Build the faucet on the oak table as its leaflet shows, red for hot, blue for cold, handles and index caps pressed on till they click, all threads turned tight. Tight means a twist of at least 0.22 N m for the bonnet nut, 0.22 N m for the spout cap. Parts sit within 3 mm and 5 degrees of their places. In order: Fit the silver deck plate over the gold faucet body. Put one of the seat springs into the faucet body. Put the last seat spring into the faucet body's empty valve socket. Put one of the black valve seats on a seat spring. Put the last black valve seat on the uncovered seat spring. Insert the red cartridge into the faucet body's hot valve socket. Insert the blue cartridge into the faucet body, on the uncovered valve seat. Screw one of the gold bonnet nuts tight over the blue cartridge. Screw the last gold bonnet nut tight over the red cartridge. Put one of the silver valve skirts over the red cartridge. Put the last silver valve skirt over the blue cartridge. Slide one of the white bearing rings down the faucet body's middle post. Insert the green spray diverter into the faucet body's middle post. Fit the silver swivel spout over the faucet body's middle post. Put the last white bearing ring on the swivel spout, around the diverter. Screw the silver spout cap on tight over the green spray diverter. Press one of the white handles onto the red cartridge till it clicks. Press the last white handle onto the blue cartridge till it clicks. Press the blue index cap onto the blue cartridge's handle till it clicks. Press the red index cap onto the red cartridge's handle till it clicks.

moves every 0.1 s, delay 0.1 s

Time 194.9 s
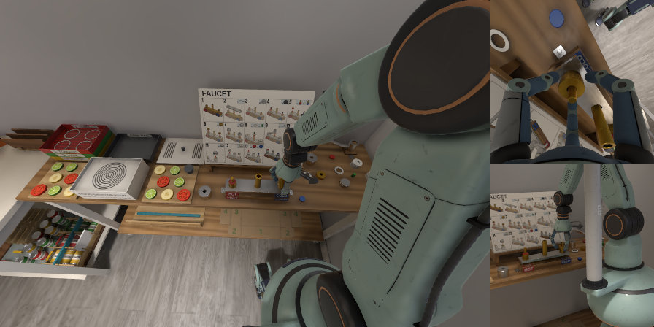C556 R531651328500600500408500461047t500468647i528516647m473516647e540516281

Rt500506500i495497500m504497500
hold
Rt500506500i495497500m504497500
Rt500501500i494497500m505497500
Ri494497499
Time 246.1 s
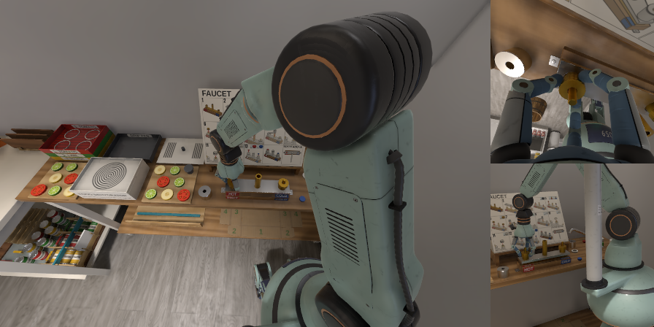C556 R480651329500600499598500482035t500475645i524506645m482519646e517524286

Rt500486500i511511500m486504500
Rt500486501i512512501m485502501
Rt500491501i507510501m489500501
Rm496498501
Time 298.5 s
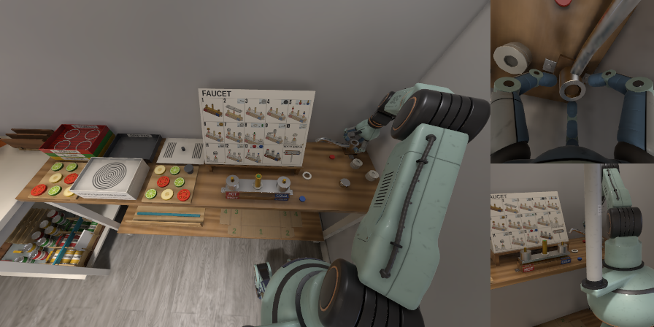C556 R626659387500599514512486598052t500466635i530517635m471517635e586558312

R499503500500500500500
hold
R500500500
hold
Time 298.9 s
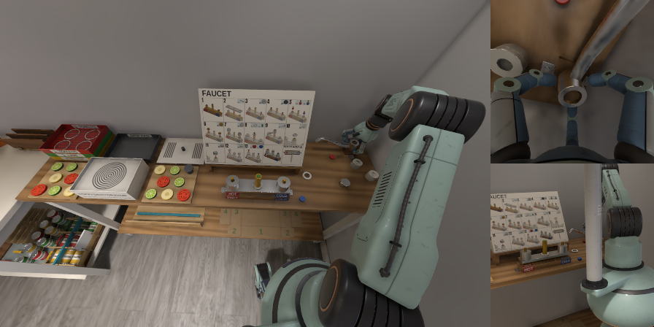C556 R626661387500599514512486598052t500466635i530517635m471517635e586559313

Rt500506498i495497498m504498498
hold
Rt500504498m504498498
Ri497498499m503498499
Ri495497499m505497499
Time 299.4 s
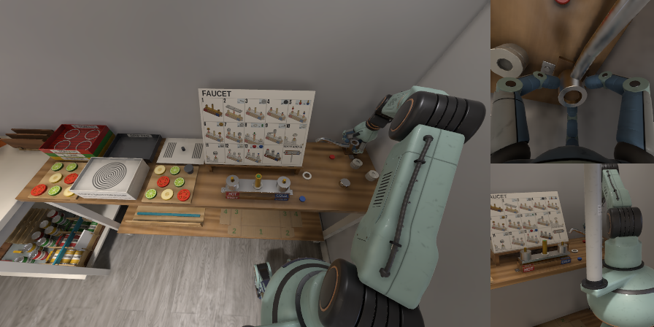C556 R626661387500599514512486598042t500472633i525515633m474515633e586559313

hold
Rt500496501i495497500m504498500
Rt500501500i499500500m501500500
Rt500506498i495497497m505498497
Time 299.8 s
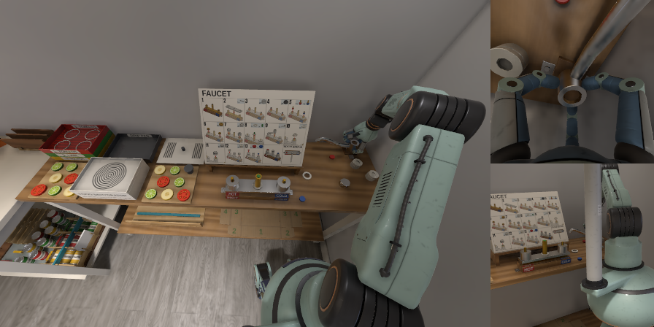C556 R626661387500599514512486598038t500470633i521512633m478513633e586559313

Rt500512495i489494493m511494493
Rt500514493i484491489m517491489
Rt500513493i484491489m517490489
hold
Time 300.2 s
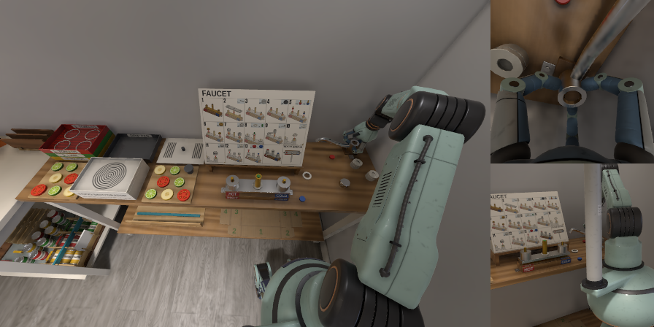C556 R626661387500599514512486598033t500474632i520511632m479512632e586559313

R500497501
R500493501
R500486500
R500478500
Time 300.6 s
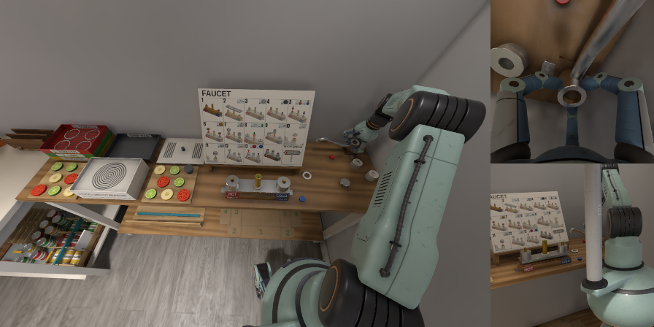C556 R626660387500599514512486598033t500474633i520511632m479512632e586559312

R499473499
R497470497501499500500
R491470491500496500500
R483471483499493499500
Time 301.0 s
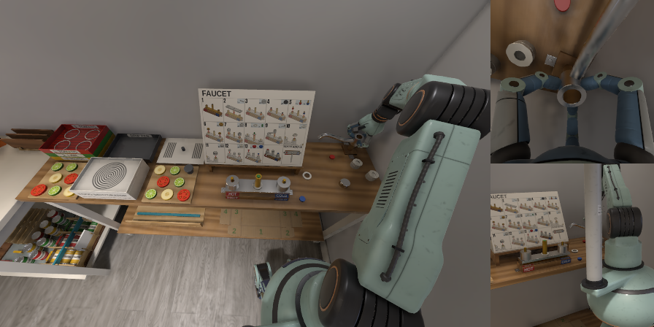C556 R625648386501599515511485598033t500474633i521510632m479512631e584552310

R474473475499490499500
R468475469499488499500
R465477466499487499500t500513492i482493490m515490491
R465477465498487499500
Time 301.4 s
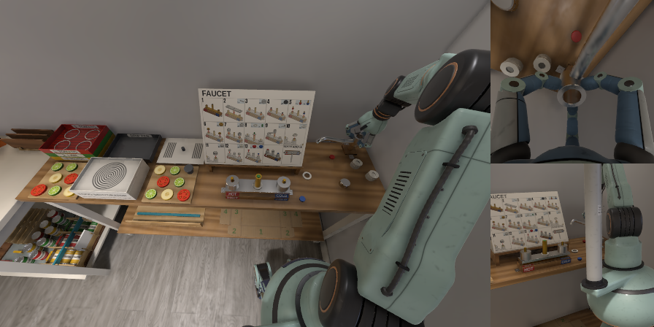C556 R614637374501599514495486599033t500474633i521510632m479512631e576536301

R465477465498487499500
R464477465498487500500
R465477466498487500500
R464476466498486500500
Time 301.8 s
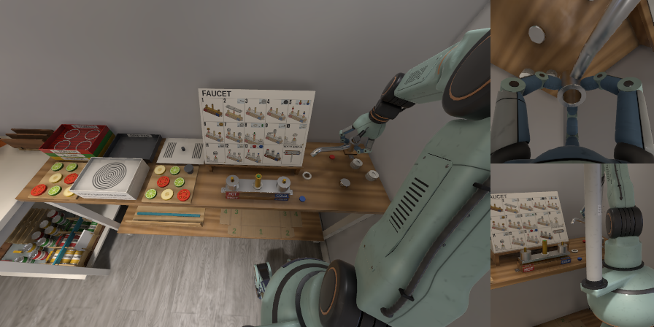C556 R598627359501599513476488596033t500474633i521510632m479512631e565521287

R462479468497485499500
R460482471497485499500
R456488477497483499500
R452493483497481500500t500514491i482494489
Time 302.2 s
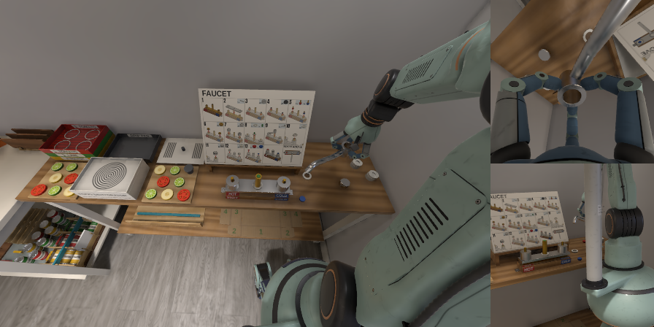C556 R582619346501599511455491589033t500474633i520510632m479512631e555512272

R448498488497479500500
R447500491497479499500
R446501492497478499500
R446502492497479500500
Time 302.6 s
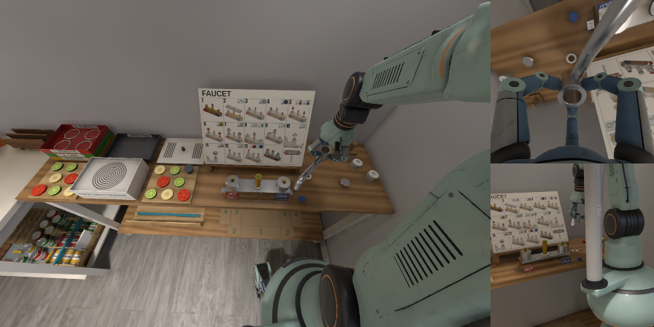C556 R559618340501600507429496571033t500474633i520511632m479512632e548509264

R446503493497480501500
R446505493497480500500
R447508494497482500500
R447510494498483501500
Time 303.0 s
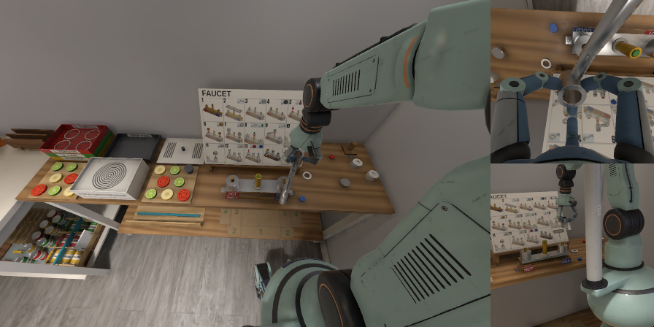C556 R536620336501600504411499546033t500474633i520511632m479512632e544508263

R447510494498483501500
R448511494498483501500
R451510495498485501500
R456509496498486501500
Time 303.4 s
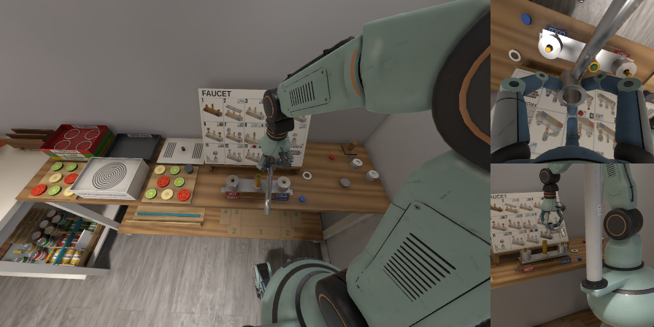C556 R513625333501600502403501522033t500474633i520511632m479512632e539510267

R468506498499490501500
R480504498499494501500
R490502499
hold
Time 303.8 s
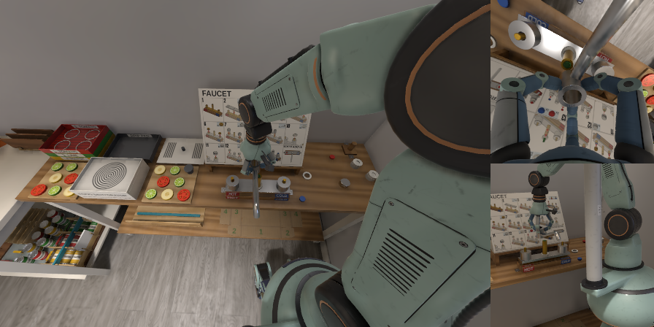C556 R501627332501600501400501509033t500474633i520511632m479512632e534512271

hold
R500499500
R501499499499500501500
R506501496496500503500
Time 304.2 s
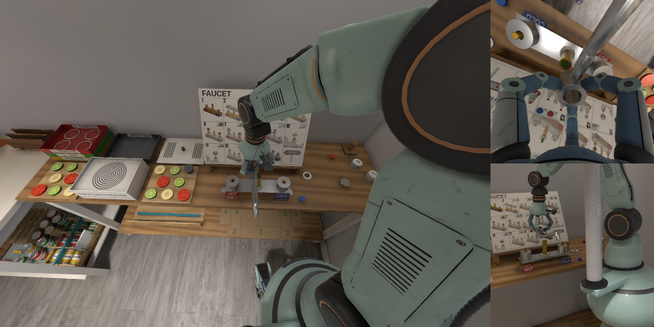C556 R501628332500600501400500509033t500474633i520511632m479512632e533512271

R511503492494500505500
R512503492493500506500
R510503493494500505500m515490492
R506506495
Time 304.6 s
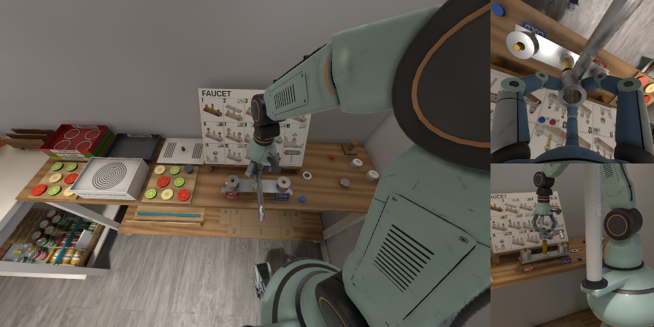C556 R504629329493599493401493509033t500474633i520511632m479512632e535512271

R502508498
R500509500
R500507501
R500504500
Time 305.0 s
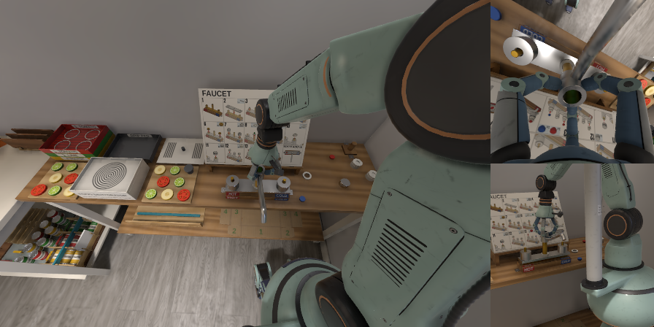C556 R506632328492599491401492509033t500474633i520511632m479512632e535512273

hold
hold
R500499500
R500501500
R500510500
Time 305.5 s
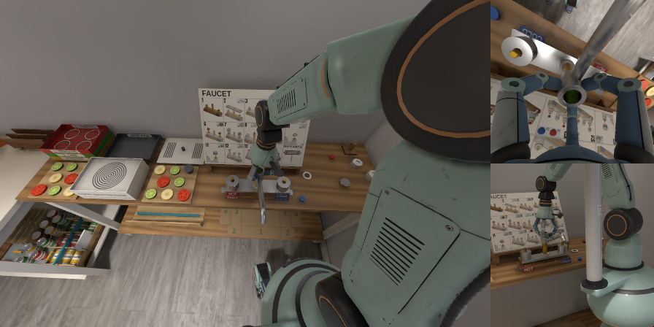C556 R506633328492599491401492509033t500474633i520511632m479512632e535513274

R500521500
R500526500
R500525500
R500521500
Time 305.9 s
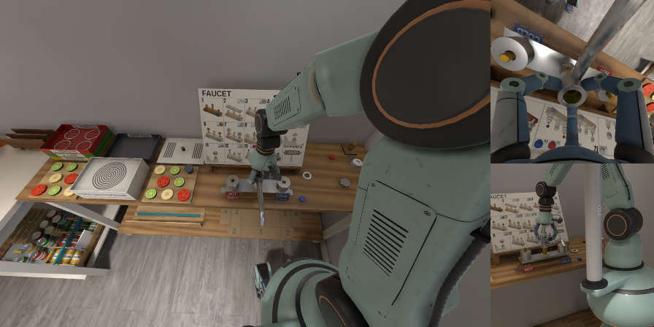C556 R506641328492599491401493509033t500474633i520511632m479512632e533515279

R500517499
R501510499
hold
R500500500
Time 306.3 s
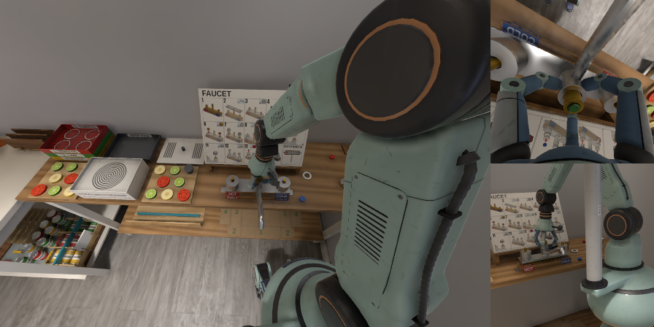C556 R506648328492599491401492509033t500474633i520511632m479512632e532518284

hold
R500501500t500510493i486495492m512492494
Rt500504498i495498498m504497498
R500500500t500499500i501500500m499500500
Rt500497500i502501500m497502500
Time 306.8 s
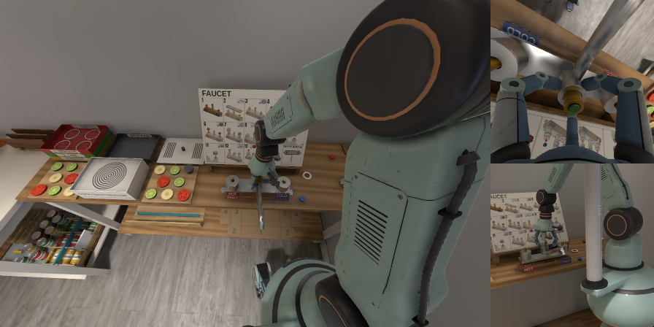C556 R506649328492599492401492509033t500474632i520512632m479512632e531518284

Rt500495500i504502500m496503501
Rt500492502i508505501m493504502
Rt500495501i507505501m495503501
Rt500498501i504503501
